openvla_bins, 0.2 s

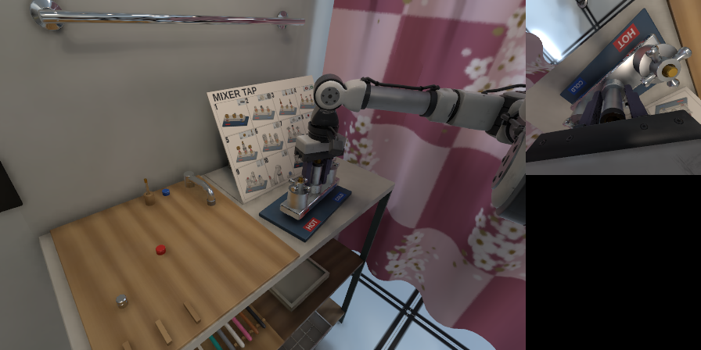R 133 13 688, -4 85 52, -93 16 -34, 40. Base. Camera 451, 5 -85 -53

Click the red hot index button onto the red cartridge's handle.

128 128 128 127 146 139 71 128 128 128
